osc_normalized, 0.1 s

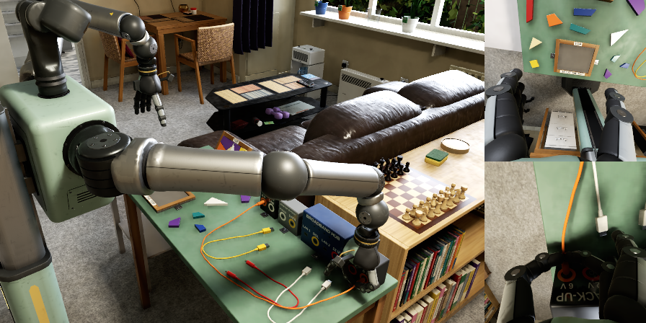R 559 -542 37, -6 0 -100, 4 100 0, 0, tips 0 -11 129, 23 78 145, 0 7 131, -23 78 145. L 413 254 300, 0 0 -100, 0 -100 0, 126, tips 0 76 145, 23 -74 147, 0 -74 147, -23 -74 147. Base. Camera -176 -974 857, 55 68 -49, 78 -63 0

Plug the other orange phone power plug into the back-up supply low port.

[0.000, 0.000, 0.000, 0.000, -0.004, -0.001, 1.00, 0.000, 0.000, 0.000, 0.000, 0.000, 0.000, 0.000, 0.000, 0.000, 0.000, 0.000, 0.000, 0.000, 0.000, 0.000, 0.000, 0.000, 0.000, -1.00, 0.000, 0.000, 0.000, 0.000, 0.000, 0.000, 0.000, 0.000, 0.000, 0.000, 0.000, 0.000, 0.000, 0.000, 0.000]
